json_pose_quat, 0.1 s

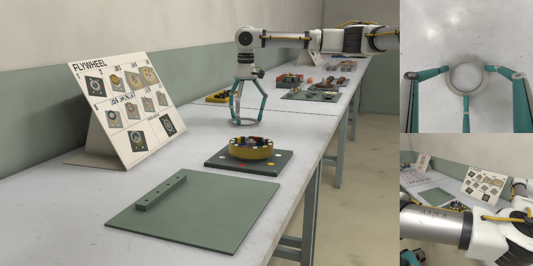R 660 -508 11, 0 0 -100, 87 50 0, 100, tips 0 -56 200, 50 28 199, -49 28 199. Base. Camera 209 900 356, 39 -88 -26, -91 -41 0
{"arm": {"position": [0.660, -0.508, 0.011], "rotation": [0.002, 0.501, 0.866, 0.000], "gripper": 0.100, "thumb": [0.000, -0.056, 0.200], "index": [0.050, 0.028, 0.199], "middle": [-0.049, 0.028, 0.199]}, "base": [0.000, 0.000, 0.000]}

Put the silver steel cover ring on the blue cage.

{"arm": {"position": [0.659, -0.508, 0.014], "rotation": [0.000, 0.500, 0.866, -0.001], "gripper": 0.120, "thumb": [0.000, -0.068, 0.200], "index": [0.059, 0.034, 0.199], "middle": [-0.059, 0.034, 0.199]}}
